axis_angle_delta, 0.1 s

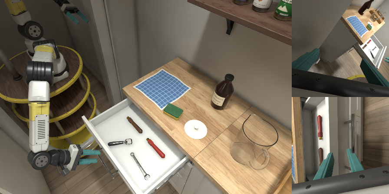R -4 -779 104, 74 -19 -65, -68 -21 -71, 36. L 399 34 363, 26 -78 -57, -76 -53 38, 110. Camera -47 -1268 1018, 40 53 -75, 78 -63 -2

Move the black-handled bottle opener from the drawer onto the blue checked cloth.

right position: 1.2 0.4 2.1; rotation: -0.28 0.69 0.67 8.9
left position: 0.0 0.0 0.0; rotation: -0.90 -0.36 -0.26 0.1
